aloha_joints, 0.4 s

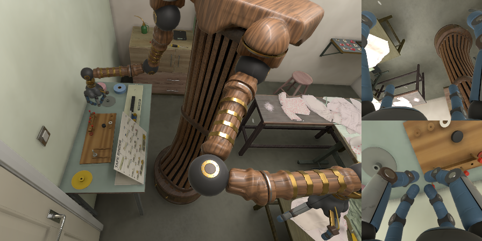R joints -66 -22 98 87 22 -90 -18, 390 -649 158, -1 0 -100, 97 -24 -1, 21, tips 0 -20 179, 20 0 179, 0 20 179, -20 0 179. L joints 14 83 87 125 -86 -97 21, 219 691 601, 0 0 -100, 94 -34 0, 195, tips 0 110 179, 110 0 179, 0 -110 179, -110 0 179. Torso joints 757. Base. Camera 734 451 1339, -48 -38 -79, -71 70 10
[0.253, 1.440, 1.516, 2.188, -1.495, -1.693, 0.360, 1.00, 0.000, 0.110, 0.179, 0.110, 0.000, 0.179, 0.000, -0.110, 0.179, -0.110, 0.000, 0.179, -1.156, -0.389, 1.702, 1.511, 0.382, -1.567, -0.316, 0.11, 0.000, -0.020, 0.179, 0.020, 0.000, 0.179, 0.000, 0.020, 0.179, -0.020, 0.000, 0.179, 0.757, 0.000, 0.000, 0.000]

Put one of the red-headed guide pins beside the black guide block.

[0.255, 1.441, 1.515, 2.189, -1.495, -1.693, 0.357, 1.00, 0.000, 0.110, 0.179, 0.110, 0.000, 0.179, 0.000, -0.110, 0.179, -0.110, 0.000, 0.179, -1.387, -0.466, 1.800, 1.380, 0.457, -1.498, -0.156, 0.11, 0.000, -0.021, 0.178, 0.020, 0.000, 0.179, 0.000, 0.020, 0.179, -0.020, 0.000, 0.179, 0.756, 0.000, 0.000, 0.000]
